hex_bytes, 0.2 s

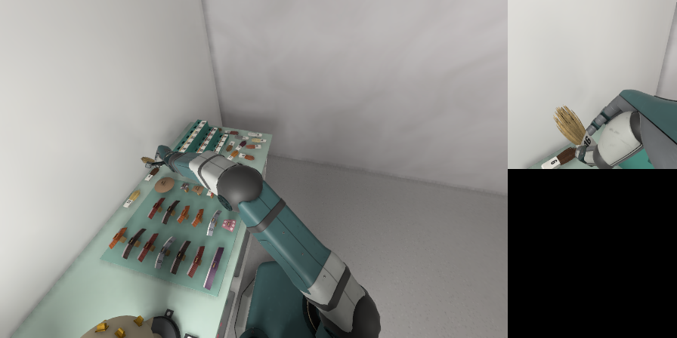R -442 569 521, -68 73 4, -22 -25 94, 10, tips 15 28 125, 15 63 125, 7 44 67. Base. Head 13 50. Camera 715, 0 77 64, 100 0 0

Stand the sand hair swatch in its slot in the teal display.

6A1A1B77371E9A4A09FFF7FF80E7FF8037D47F38018067F4800800800800800
